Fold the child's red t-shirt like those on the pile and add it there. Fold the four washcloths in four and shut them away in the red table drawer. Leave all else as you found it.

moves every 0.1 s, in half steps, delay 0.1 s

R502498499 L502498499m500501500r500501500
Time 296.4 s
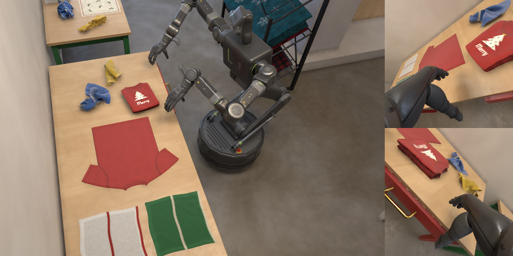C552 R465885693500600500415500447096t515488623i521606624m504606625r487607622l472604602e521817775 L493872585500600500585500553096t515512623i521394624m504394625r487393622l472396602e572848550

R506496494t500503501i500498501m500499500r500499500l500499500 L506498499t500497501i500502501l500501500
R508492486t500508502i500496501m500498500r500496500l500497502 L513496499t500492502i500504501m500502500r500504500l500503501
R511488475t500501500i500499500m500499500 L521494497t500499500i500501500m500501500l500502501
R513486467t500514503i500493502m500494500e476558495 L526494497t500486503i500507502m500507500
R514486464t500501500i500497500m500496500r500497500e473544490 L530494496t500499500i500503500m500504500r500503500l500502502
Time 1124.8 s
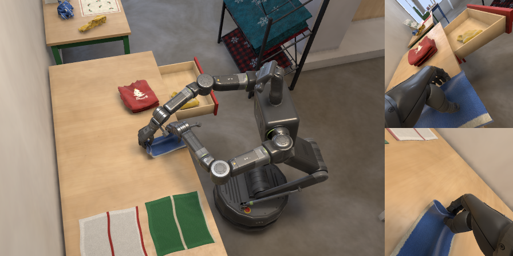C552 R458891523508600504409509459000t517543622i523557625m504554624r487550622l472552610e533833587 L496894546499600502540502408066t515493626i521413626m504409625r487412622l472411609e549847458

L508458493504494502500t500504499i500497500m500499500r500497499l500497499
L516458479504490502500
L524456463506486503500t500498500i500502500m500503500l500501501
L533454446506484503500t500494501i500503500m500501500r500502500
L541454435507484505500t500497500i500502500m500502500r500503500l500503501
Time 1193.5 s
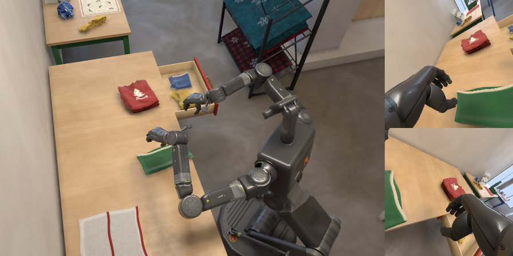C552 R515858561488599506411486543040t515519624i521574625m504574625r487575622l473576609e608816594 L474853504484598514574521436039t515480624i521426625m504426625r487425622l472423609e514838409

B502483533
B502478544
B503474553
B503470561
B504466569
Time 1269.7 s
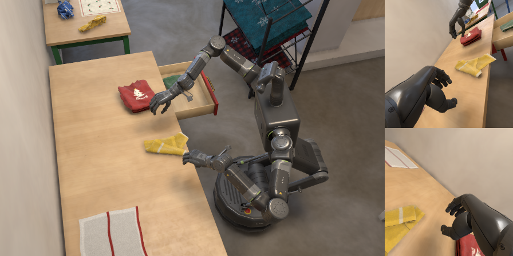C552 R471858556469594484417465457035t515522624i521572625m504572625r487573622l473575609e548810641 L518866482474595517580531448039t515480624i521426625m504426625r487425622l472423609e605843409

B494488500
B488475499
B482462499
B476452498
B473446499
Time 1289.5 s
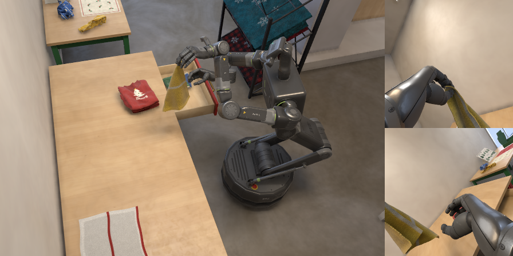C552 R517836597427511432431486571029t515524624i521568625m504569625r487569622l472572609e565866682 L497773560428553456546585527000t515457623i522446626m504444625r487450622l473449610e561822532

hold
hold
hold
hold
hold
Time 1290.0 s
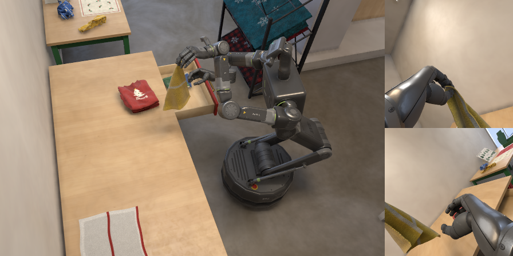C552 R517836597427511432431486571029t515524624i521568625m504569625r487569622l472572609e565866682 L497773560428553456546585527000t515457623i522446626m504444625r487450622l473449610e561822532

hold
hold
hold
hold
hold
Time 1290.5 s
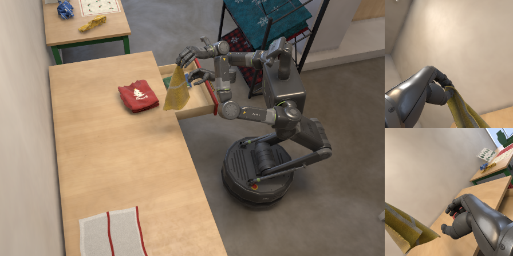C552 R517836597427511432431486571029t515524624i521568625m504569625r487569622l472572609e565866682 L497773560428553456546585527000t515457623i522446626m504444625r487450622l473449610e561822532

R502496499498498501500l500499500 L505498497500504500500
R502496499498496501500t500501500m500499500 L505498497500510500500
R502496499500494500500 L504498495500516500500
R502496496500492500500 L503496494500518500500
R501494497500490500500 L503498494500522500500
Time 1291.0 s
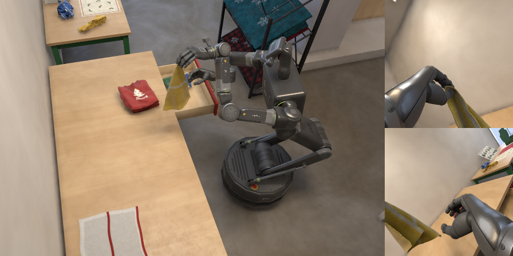C552 R517836597429510430429486569028t515525624i521568625m504568625r487569622l472571609e565866683 L497773560425553461548585524000t515457623i522445626m504444625r487450622l473449610e561823530

R501496497500490500500 L504498495502522499500
R500494496500492500500 L504498495502522499500
R501496495500492500500 L504496495502522499500
R499494494500490500500 L504496495500522500500
R499496494500490500500r500499500 L503496494500522500500e504504463
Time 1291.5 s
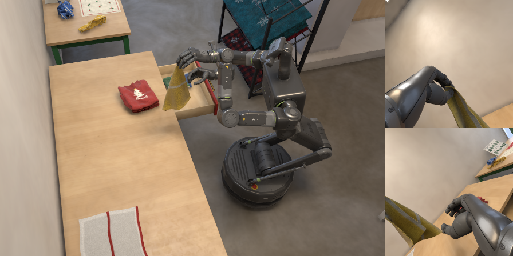C552 R516835595436510424423487563028t515525624i521568625m504568625r487569622l472571609e567865687 L497773560419554478552584514000t515457623i522445626m504444625r487450622l473449610e560828524

R498494492500490500500i500499500 L502498496499522498500e508496454
R498494492501492502500 L503498494501522497500e511490447
R499492491501492502500 L504496495502524499500e511494452
R499496491500490500500 L504498495502522499500
R498494489500490500500 L504498495500522500500
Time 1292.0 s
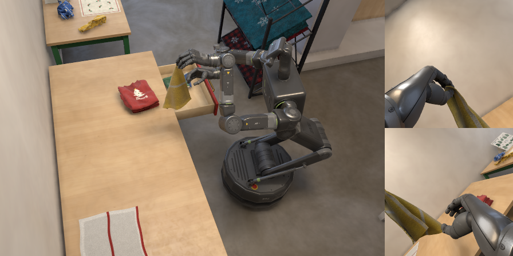C552 R516834594441510420419486557028t515525624i521568625m504568625r487568622l472571609e568864688 L497773560417555492555584505000t515457623i522445626m504444625r487450622l473449610e562826515

R497494490500490500500l500499500 L502498496500522500500
R498496489500492500500t500501500m500499500 L501498495502522499500
R497496490500492500500 L501498495501522497500
R497494488500490500500 L504496495500520500500
R495494487500490500500e500488504 L502496496500516500500
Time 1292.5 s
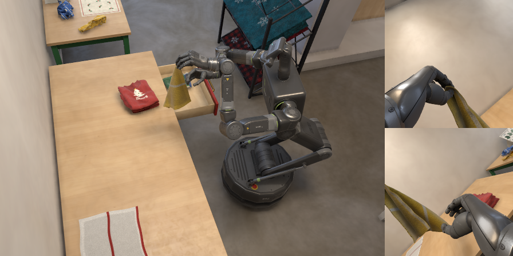C552 R515834591449510415414487550026t515526624i521568625m504567625r487568622l472570609e568863690 L497773560418556509556583494000t515457623i522445626m504444625r487450622l473449610e564830509

R494494482500490500500 L503498498500512500500
R491496477500490500500 L502498499500510500500
R488496472500490500500 L502498499500510500500
R486494469501490502500r500499500l500499500 L501498497500510500500
R484494465501490502500t500504499i500498499m500499499 L502498496500510500500
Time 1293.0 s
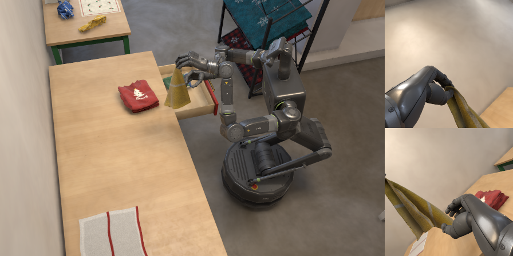C552 R512833585456510411411486543026t515526624i521568625m504567625r487568622l472570609e567862688 L497773560419556517555583488000t515457623i522445626m504444625r487450622l473449610e564831507

R483494463500490500500t500501500i500499500m500499500 L502498496500510500500
R482494462500490500500t500504499i500498500e481492476 L503496498500510500500
R482494462500490500500t500508498i500496499m500498500e481490476 L503498498501508502500
R485496467500492500500t500499500i500501500m500500501 L503498498500506500500
R490496476i500502500m500501500 L502498499500506500500
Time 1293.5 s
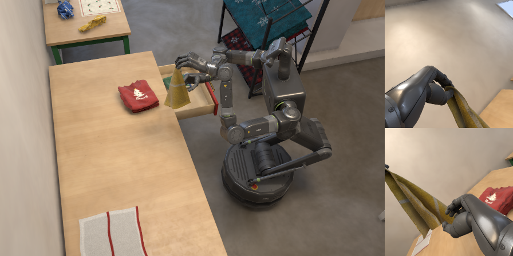C552 R508832576464510407407486535017t515532623i521564624m504565625r487567622l472569609e563861682 L497774560420556522554583485000t515457623i522445626m504444625r487450622l473449610e565833505

R496498489500498500500
R501496495
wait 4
R501498502
R501500502 L504498502
hold
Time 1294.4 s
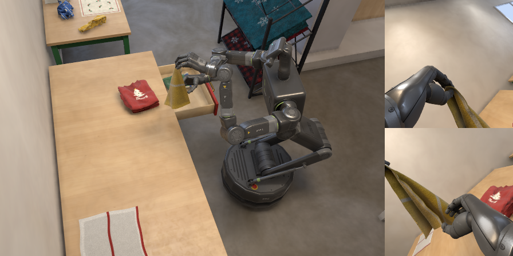C552 R507832574465510407407486534024t515527624i521567625m504567625r487567622l472569609e562861681 L497773560421556524553583484000t515457623i522445626m504444625r487450622l473449610e565833505

R501498502 L502498503
hold
L503498501
hold
hold
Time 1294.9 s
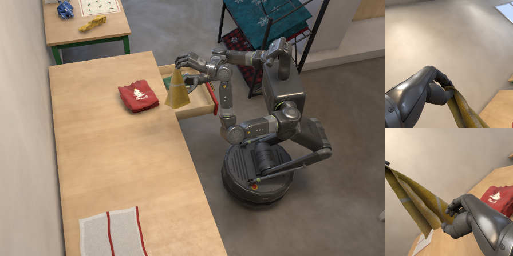C552 R507832574464510407407486534024t515527624i521567625m504567625r487567622l472569609e562861681 L497774560421556524553583484000t515457623i522445626m504444625r487450622l473449610e565833505

hold
hold
hold
hold
hold
hold
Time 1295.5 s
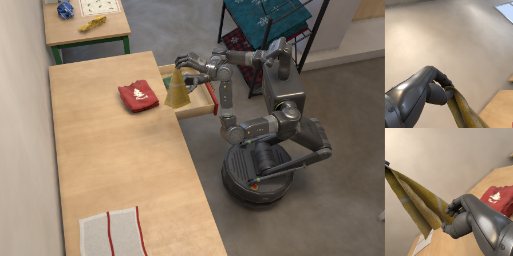C552 R507832574464510407407486534024t515527624i521567625m504567625r487567622l472569609e562861681 L497774560421556524553583484000t515457623i522445626m504444625r487450622l473449610e565833505

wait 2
R501498495500498500500
R500500488
R497500483500496500500
R496500477500494500500
R495500475500494500500
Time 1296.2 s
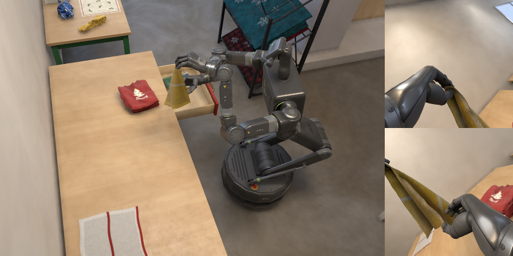C552 R506832572466510406406487532024t515527624i521567625m504567625r487567622l472569609e561861679 L497774560421556524553583484000t515457623i522445626m504444625r487450622l473449610e565833505

R494500474500494500500
R495500475500494500500e491494484
R494500474500494500500e491492484
R497500474501494502500
R495500475501494502500
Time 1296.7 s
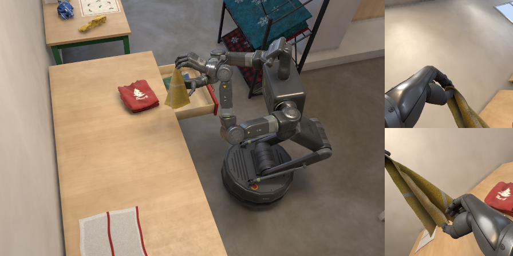C552 R504833565471510405405487527024t515527624i521567625m504567625r487567622l472569609e559860674 L497773560421556524553583484000t515457623i522445626m504444625r487450622l473449610e565833505

R497500479500496500500
R498500485500496500500
R500500493500498500500
hold
hold
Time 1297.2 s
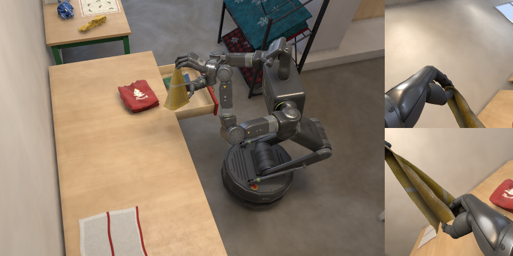C552 R503834562474511404404486524024t515527624i521567625m504567625r487567622l472569609e558860672 L497774560421556524554583484000t515457623i522445626m504444625r487450622l473449610e565833505

hold
hold
hold
hold
hold
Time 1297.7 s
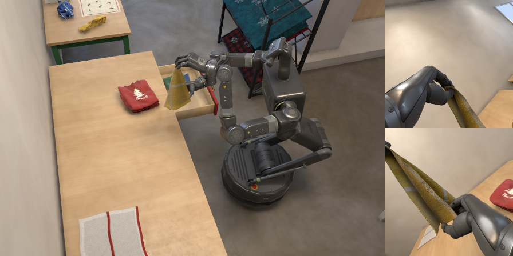C552 R503834561474511404404486524024t515527624i521567625m504567625r487567622l472569609e558860672 L497774560421556524553583484000t515457623i522445626m504444625r487450622l473449610e565833505

hold
hold
hold
hold
hold
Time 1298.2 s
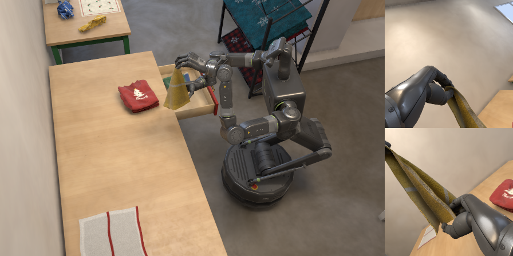C552 R503834561474511404404486524024t515527624i521567625m504567625r487567622l472569609e558860672 L497774560421556524553583484000t515457623i522445626m504444625r487450622l473449610e565833505

hold
hold
hold
hold
hold
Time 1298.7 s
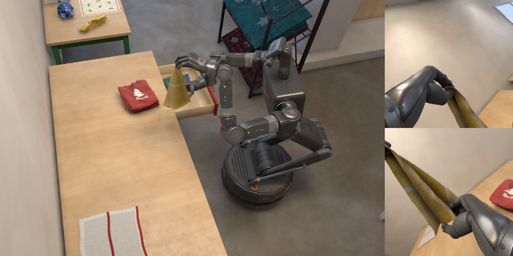C552 R503834562474511404404486524024t515527624i521567625m504567625r487567622l472569609e558860672 L497774560421556524553583484000t515457623i522445626m504444625r487450622l473449610e565833505

hold
hold
hold
hold
hold
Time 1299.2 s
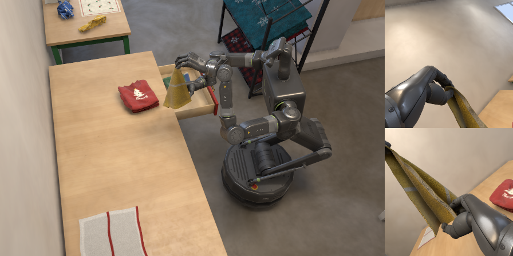C552 R503834562474511404404486524024t515527624i521567625m504567625r487567622l472569609e558860672 L497774560421556524553583484000t515457623i522445626m504444625r487450622l473449610e565833505

hold
hold
hold
hold
hold
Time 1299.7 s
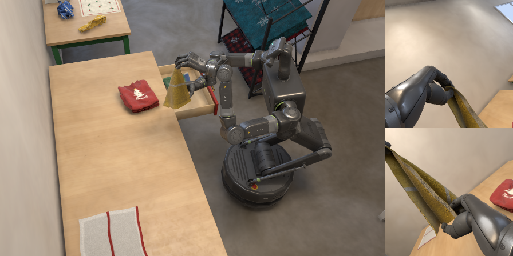C552 R503834562474511404404486524024t515527624i521567625m504567625r487567622l472569609e558860672 L497774560421556524553583484000t515457623i522445626m504444625r487450622l473449610e565833505

hold
hold
hold
hold
hold
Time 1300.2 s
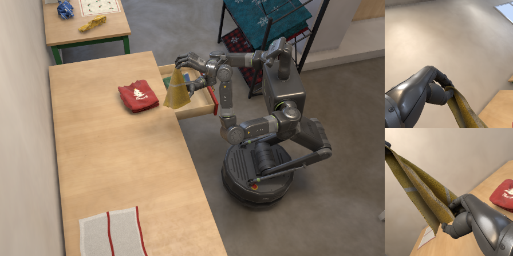C552 R503834562474511404404486524024t515527624i521567625m504567625r487567622l472569609e558860672 L497774560421556524553583484000t515457623i522445626m504444625r487450622l473449610e565833505

Rt500499500i500501500l500499500
R501496502r500496500l500496500
R500496504t500505499i500498500m500499500r500495500l500495500
R500498507t500501500i500499500m500498500r500498500l500498500
Rt500503500i500496500m500496500r500497500l500497500
R500498504t500501501m500496500
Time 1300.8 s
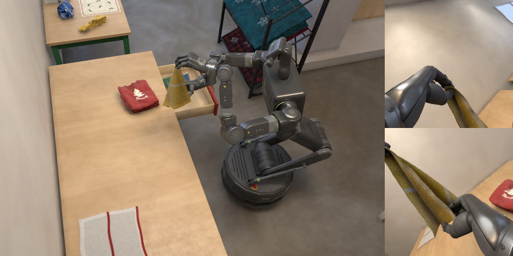C552 R503834562474511404404486524022t515529623i521566625m504566625r487563622l472565610e558860673 L497774560421556524553583484000t515457623i522445626m504444625r487450622l473449610e565833505

R500496504t500502500i500496500m500496500r500496500l500496500
Rt500503500i500496500m500496500r500497500
R502498503t500504500i500496500m500496500
Ri500496500
Rt500503500i500496500m500497500r500498500l500498500
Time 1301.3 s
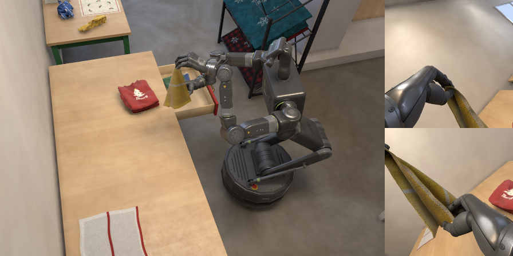C552 R503834563474511404404486524012t515533624i521560625m504559625r487559622l472561609e558860673 L497774560421556524553583484000t515457623i522445626m504444625r487450622l473449610e565833505

R501498502t500503500r500498500
Rt500504499r500495500l500495500
Rt501510497i500496498m500497499r500495500l500495500
Rt499500500i500501500m500501500r500499500l500500499
Rt500504499i500497499m500499499r500498500l500498500
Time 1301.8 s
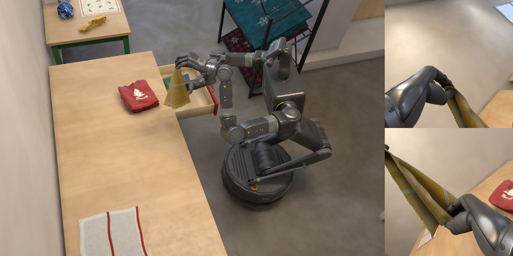C552 R503834563474511404404486524001t516540623i521556624m504556625r487554622l472556609e559860674 L497774560421556524553583484000t515457623i522445626m504444625r487450622l473449610e565833505

Rt501511496i499494498m500497499r500498500
Rt502517493i499490497m500495498
Rl500498500
Rm500497499r500499500
Rt502515494i500490496
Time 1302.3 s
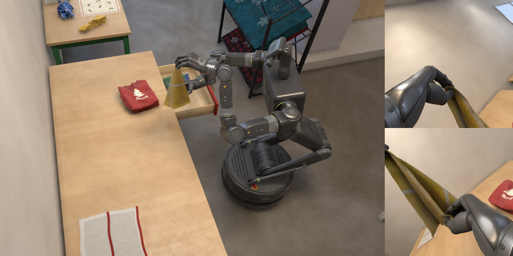C552 R503834563474511404404486524000t515542622i520555625m504554624r487552622l472554610e559860674 L497774560421556524553583484000t515457623i522445626m504444625r487450622l473449610e565833505

Rm500496499r500499500l500499500
Rt502516494r500499500
Ri499489496r500499500l500499500
Rr500499500l500499500
hold
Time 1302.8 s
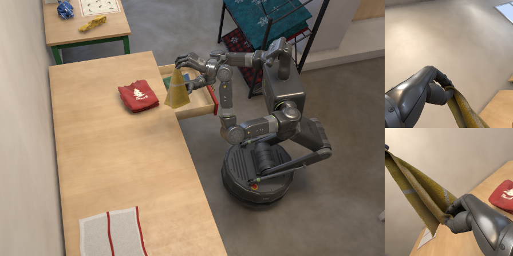C552 R503834563474511404404486524000t516542623i521556625m504553624r487550622l472553610e559860674 L497774560421556524553583484000t515457623i522445626m504444625r487450622l473449610e565833505

Rt501516493m501496498r500499500l500499500
hold
hold
hold
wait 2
R503502512505500501500 L503504498501500497500
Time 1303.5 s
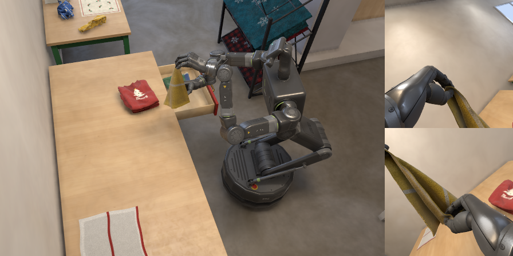C552 R503834563474511404404486524000t516542623i521556625m504553624r487550622l472552610e559860674 L497774560421556524553583484000t515457623i522445626m504444625r487450622l473449610e565833505

R502508527513500502500 L504514495501500495500
R502514543523500503500e510464550 L507524492502500492500
R502518552528500504500e515452558 L508532490500502488500
R504516558531500505500 L509536488499502487500
R503514556532500502500 L509536488502500487500
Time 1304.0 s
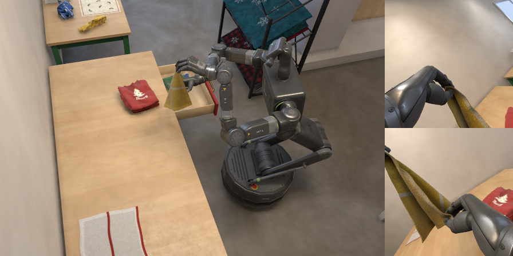C552 R503838572474525407404480522000t516542623i521556625m504553624r487550622l472552610e561854682 L498779558425561525559579484000t515457623i522446626m504444625r487450622l473449610e565835504

R502512552532498502500 L509538488502500487500
R500508548533498504500 L509538488502500487500
R501504546533500504500 L509538488501502486500e508514482
R500498544533500504500 L509538488501500486500
R501494541533500504500e514446524 L508536486501500486500
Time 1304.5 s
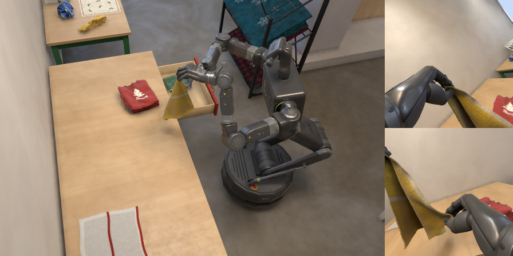C552 R502841586473550418405472514000t516542623i521556625m504553624r487550622l472552610e566840694 L500790555433569526568572485000t515457623i522446626m504444625r487450622l473449610e567840499

R498490540533500504500e515446521 L507536489502500487500
R498488540533500504500e516450519 L508536486502502487500
R499486538531498505500e515456514 L508538486502502487500
R500486535531500505500 L508538486499500487500
R500484532533500504500 L509538488499500487500
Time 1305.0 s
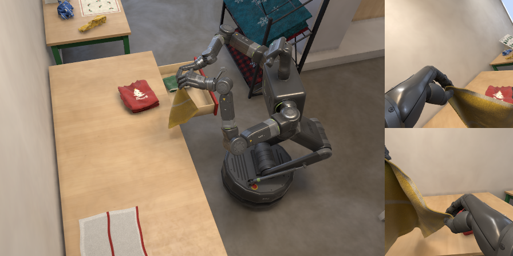C552 R502840595471567432406466506000t516542623i521556625m504553624r487550622l472552610e569830698 L502799552440575527575565485000t515457623i522446626m504444625r487450622l473449610e569844497

R500484528533500504500 L507538489501500486500
R500482521533500504500 L506536487502500487500m500505498
R501480513533500504500 L508536486502500487500
R502478511533500504500 L508536486502502487500
R502476508533500504500 L509538488502502487500
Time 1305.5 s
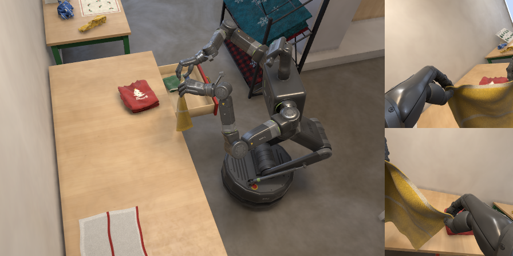C552 R501837602468582453407462496000t516542623i521556625m504553624r487550622l472552610e570822698 L503809549449581528581556486000t515457623i522446626m504444625r487450622l473449610e571848494

R503474505533500504500 L509538488501500486500r500501500
R502470503531500505500e493458476 L508538486501500486500
R504468502531500505500e497454474 L506538487502500487500
R503466501533500504500 L506538487502500487500
R503466501532500502500 L507536489502500487500
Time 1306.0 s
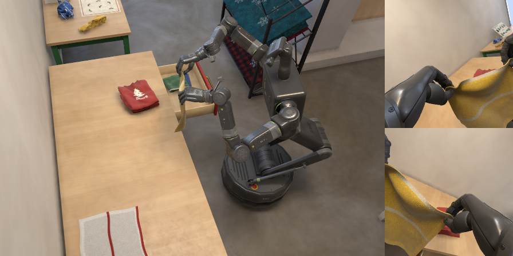C552 R501830604465591479409462485000t516542623i521556625m504553624r487550622l472552610e569810692 L505821546460587529588546486000t515457623i522446626m504444625r487451622l473449610e574854491

R503468498525500504500 L507528489501502490500
R503476498518500503500 L507522492500502493500
R502486499511500503500 L505510497500500496500
hold
hold
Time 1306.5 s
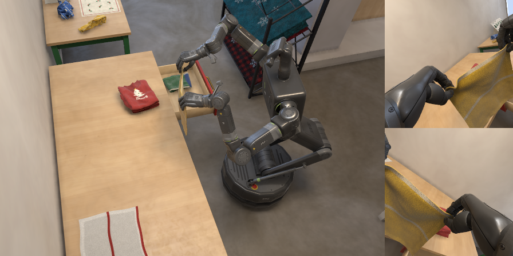C552 R501826604463593492410462479000t516542623i521556625m504553624r487550622l472552610e568805687 L506826544465589530590541486000t515457623i522446626m504444625r487451622l473449610e575856490

R503498501
hold
L503498501
hold
hold
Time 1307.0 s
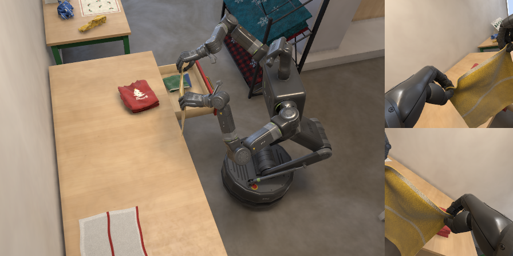C552 R501826605463593492410462479000t516542623i521556625m504553624r487550622l472552610e568805687 L506826545465589530590541486000t515457623i522446626m504444625r487451622l473449610e575856490

hold
hold
hold
hold
hold
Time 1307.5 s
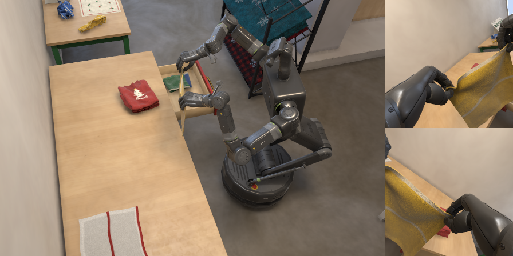C552 R501826605463593492410462479000t516542623i521556625m504553624r487550622l472552610e568805687 L506826545465589530590541486000t515457623i522446626m504444625r487451622l473449610e575856490

hold
hold
hold
hold
hold
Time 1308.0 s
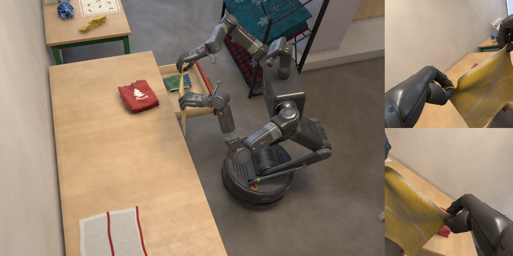C552 R501826605463593492410462479000t516542623i521556625m504553624r487550622l472552610e568805687 L506826545465589530590541486000t515457623i522446626m504444625r487451622l473449610e575856490

hold
hold
hold
hold
hold
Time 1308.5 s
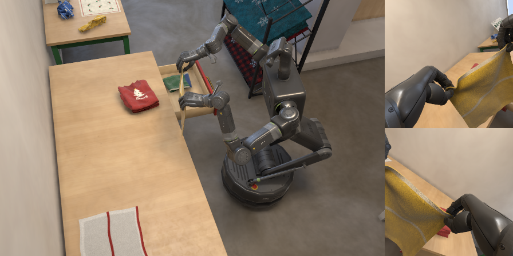C552 R501826605463593492410462479000t516542623i521556625m504553624r487550622l472552610e568805687 L506826545465589530590541486000t515457623i522446626m504444625r487451622l473449610e575856490

hold
hold
hold
hold
hold
